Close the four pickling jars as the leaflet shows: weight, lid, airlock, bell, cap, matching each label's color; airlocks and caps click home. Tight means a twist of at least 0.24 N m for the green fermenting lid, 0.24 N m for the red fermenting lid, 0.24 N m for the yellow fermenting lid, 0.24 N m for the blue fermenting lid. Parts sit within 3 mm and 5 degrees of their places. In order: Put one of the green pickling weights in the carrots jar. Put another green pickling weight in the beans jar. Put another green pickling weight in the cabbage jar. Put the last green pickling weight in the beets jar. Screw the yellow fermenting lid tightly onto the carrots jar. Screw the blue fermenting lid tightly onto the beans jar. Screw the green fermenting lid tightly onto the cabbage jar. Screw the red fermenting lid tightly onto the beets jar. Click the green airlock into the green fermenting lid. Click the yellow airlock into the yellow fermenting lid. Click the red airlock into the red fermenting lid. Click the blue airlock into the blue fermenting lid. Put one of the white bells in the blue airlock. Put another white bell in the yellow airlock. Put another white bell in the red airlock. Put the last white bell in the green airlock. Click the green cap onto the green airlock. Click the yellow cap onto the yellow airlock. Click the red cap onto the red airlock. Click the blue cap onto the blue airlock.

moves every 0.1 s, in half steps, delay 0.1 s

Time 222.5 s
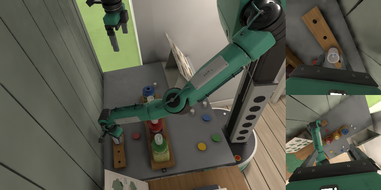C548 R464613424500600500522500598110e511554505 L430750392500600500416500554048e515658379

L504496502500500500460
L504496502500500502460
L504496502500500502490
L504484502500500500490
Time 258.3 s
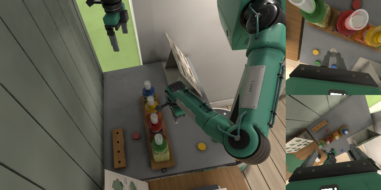C548 R464613424500600500522500598110e511555505 L510715395500600500471500596022e558632318

L442428422
L440430420
L444438426
L452456437
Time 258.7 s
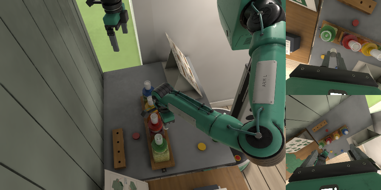C548 R464613424500600500522500598110e511555506 L497700377500600500471500596022e562622313

L467482455
L485508480
L498518496500500502500
L502510502
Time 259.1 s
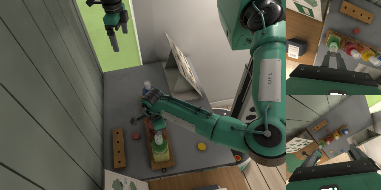C548 R464613424500600500522500598110e511555506 L490698369500600500471500596022e562622313

hold
hold
hold
L504508504
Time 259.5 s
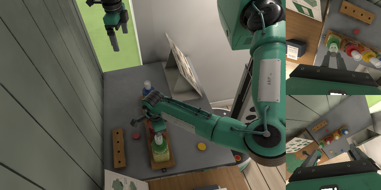C548 R464613424500600500522500598110e511555506 L490699369500600500471500596022e563622313

L504518506
L504528506
L504534502
L502530500e490508506
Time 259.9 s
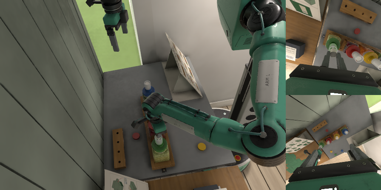C548 R464613424500600500522500598110e511555506 L491704370500600500471500596022e562623314

L502522502
L502514502
L504508502
L502502502
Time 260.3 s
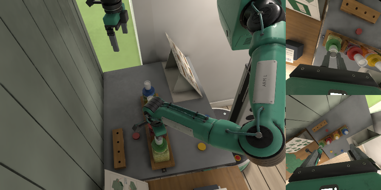C548 R464613424500600500522500598110e511555506 L491709370500600500471500596022e561625314

hold
hold
hold
L502496502500500500514
hold
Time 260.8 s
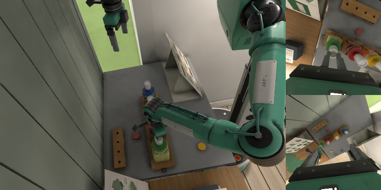C548 R464613424500600500522500598110e511555506 L491709370500600500471500596022e561625315

hold
hold
L508490504
L516476506
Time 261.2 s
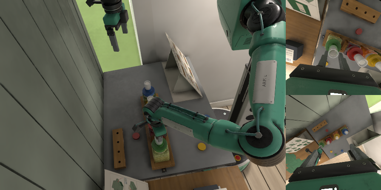C548 R464613424500600500522500598110e511555506 L491708370500600500471500596036e561625314

L538482511
L567510520
L591536527
L603550531
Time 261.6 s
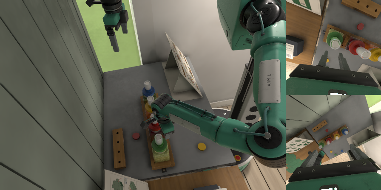C548 R464613424500600500522500598110e511555506 L504710373500600500471500596036e567623312

L607558531
L605560531
L605560531498500500500
L605560531
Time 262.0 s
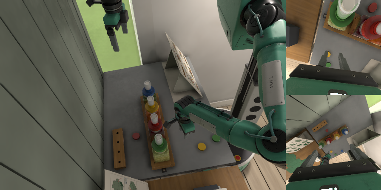C548 R464613424500600500522500598110e511555505 L527723380500600500471500596036e573625311

L603562531
L605562531
L605562529
L605560531e508540512
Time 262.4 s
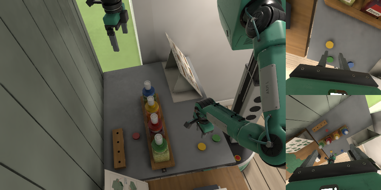C548 R464613424500600500522500598110e511555505 L549737386500600500470500596036e576632313

L597556529
L581546524
L558538516
L530534509
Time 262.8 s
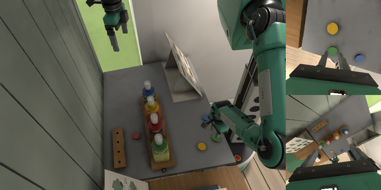C548 R464613424500600500522500598110e511555505 L567748391500600500470500595036e578641315

L512524504
hold
hold
hold
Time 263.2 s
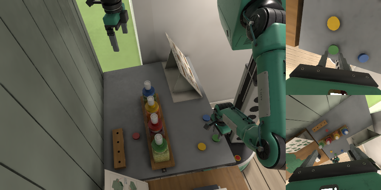C548 R464613424500600500522500598110e511555505 L568751391500600500470500595036e579643316

L502502502500500500522
L502508502
L502520502
L502530502
L502534502
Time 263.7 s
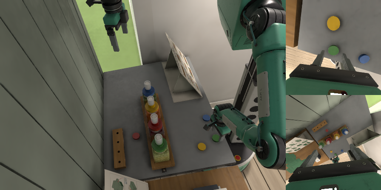C548 R464613424500600500522500598110e511555505 L568755391500600500470500595058e578645318

L502532502
L502526502
L502518502
L502508500
